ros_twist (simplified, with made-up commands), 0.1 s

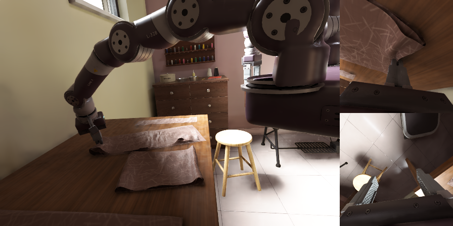R 311 -324 173, 0 0 -100, 0 100 0, 94. L 662 308 29, 32 -26 -91, 45 89 -9, 3. Camera -38 568 304, 70 -66 -27, -71 -70 -10

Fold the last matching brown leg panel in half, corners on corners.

right_twist: {linear: {x: 0.000, y: 0.000, z: 0.000}, angular: {x: 0.00, y: 0.00, z: 0.00}}
right_gripper: {position: 0.094}
left_twist: {linear: {x: -0.037, y: -0.046, z: 0.137}, angular: {x: 0.15, y: 0.04, z: -0.08}}
left_gripper: {position: 0.001}
